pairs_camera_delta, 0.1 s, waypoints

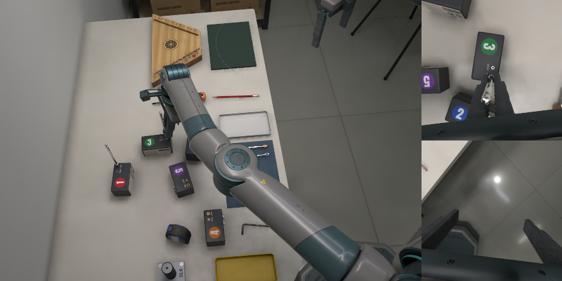R 400 -361 1253, 4 51 86, 77 -57 30, 128. L -144 -27 1246, -17 58 80, -40 -78 48, 9. Camera 1126, -4 -51 -86

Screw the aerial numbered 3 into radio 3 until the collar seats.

R: position x=+0 y=+0 z=+0 | L: position x=+0 y=+2 z=+4 rotation rx=+0.2 ry=+5.0 rz=+8.4 grip=-9
